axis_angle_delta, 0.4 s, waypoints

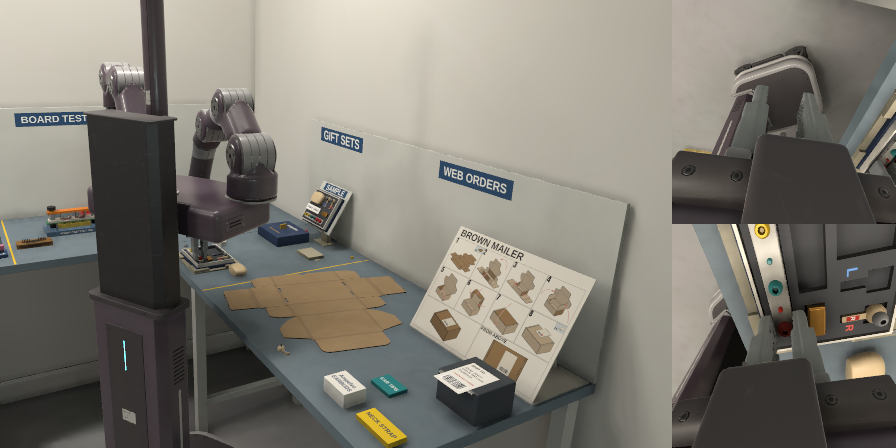R 286 182 44, 1 -1 -100, 87 -50 1, 18. L 181 394 96, -1 0 -100, 87 -50 0, 30. Base. Camera -1155 -1071 742, 85 45 -29, 48 -88 4

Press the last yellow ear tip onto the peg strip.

right position: 0.0 -0.2 0.0
left position: 0.0 -0.1 0.0; rotation: 0.14 -0.38 0.91 0.6
base: 0.1 0.0 0.0
